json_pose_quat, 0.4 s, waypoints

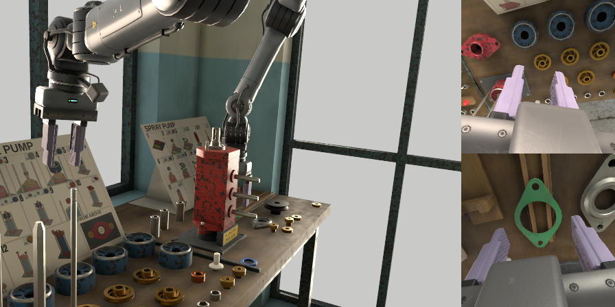R 359 -326 62, 0 0 -100, -92 -40 0, 80. L 200 275 276, 6 7 -100, -7 -99 -7, 36. Base. Camera -564 612 452, 70 -69 -18, -70 -72 7
{"right": {"position": [0.359, -0.326, 0.062], "rotation": [0.002, -0.836, 0.548, 0.000], "gripper": 0.080}, "left": {"position": [0.200, 0.275, 0.276], "rotation": [0.036, -0.998, 0.035, -0.026], "gripper": 0.036}, "base": [0.000, 0.000, 0.000]}

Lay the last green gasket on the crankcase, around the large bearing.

{"right": {"position": [0.359, -0.326, 0.030], "rotation": [-0.002, -0.765, 0.644, 0.001]}}
